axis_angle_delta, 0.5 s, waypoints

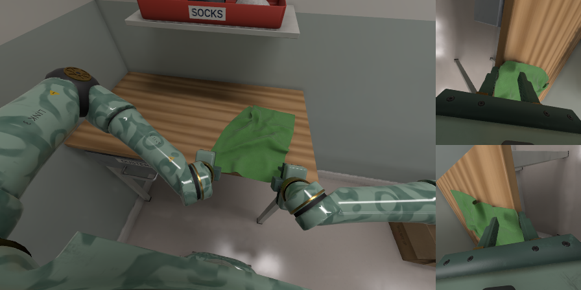R 418 -134 822, 64 2 -77, -77 0 -64, 40. L 417 92 821, 64 0 -77, 77 0 64, 40. Base. Head 11 54. Camera 163 14 1302, 57 12 -81, 20 -98 0

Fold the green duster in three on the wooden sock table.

right position: -0.6 0.0 -0.3; rotation: -0.81 -0.05 -0.58 0.6; gripper: 3.0
left position: -0.5 -0.1 -0.3; rotation: -0.38 -0.79 -0.48 0.1; gripper: 3.0
base: 0.0 0.0 0.0
